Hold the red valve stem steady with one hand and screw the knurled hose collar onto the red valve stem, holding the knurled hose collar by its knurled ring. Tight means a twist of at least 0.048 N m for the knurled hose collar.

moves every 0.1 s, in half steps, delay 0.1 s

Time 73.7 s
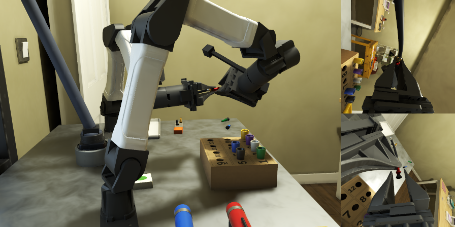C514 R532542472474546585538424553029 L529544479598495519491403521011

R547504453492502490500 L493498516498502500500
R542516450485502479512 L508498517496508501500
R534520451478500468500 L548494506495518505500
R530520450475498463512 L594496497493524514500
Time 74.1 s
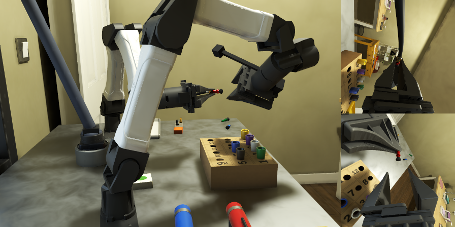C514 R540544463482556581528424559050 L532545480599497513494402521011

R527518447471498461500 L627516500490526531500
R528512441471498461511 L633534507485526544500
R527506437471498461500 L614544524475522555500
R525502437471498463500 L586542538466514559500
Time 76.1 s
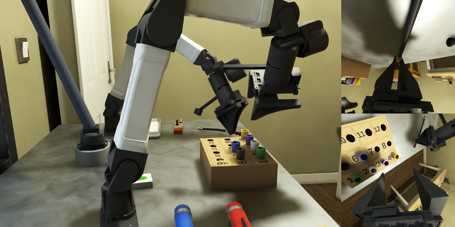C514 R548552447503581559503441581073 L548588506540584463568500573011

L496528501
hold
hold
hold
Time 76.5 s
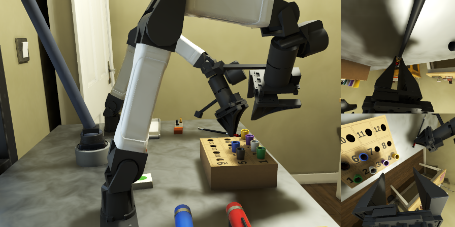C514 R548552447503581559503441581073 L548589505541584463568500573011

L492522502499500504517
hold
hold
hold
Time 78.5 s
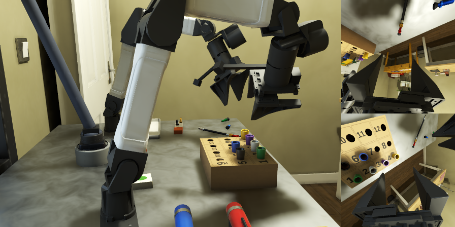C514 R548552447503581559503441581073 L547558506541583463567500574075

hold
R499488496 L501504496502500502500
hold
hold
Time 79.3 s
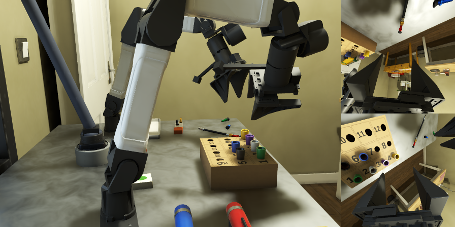C514 R548552447503581559503441581073 L547557505541583463568499574075

hold
hold
hold
hold
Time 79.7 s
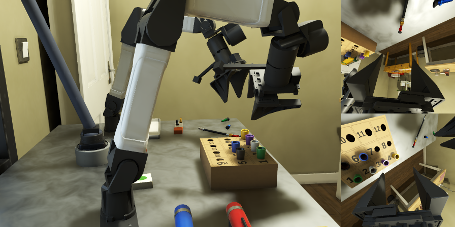C514 R548552447503581559503441581073 L547557505541583463568499574075

done
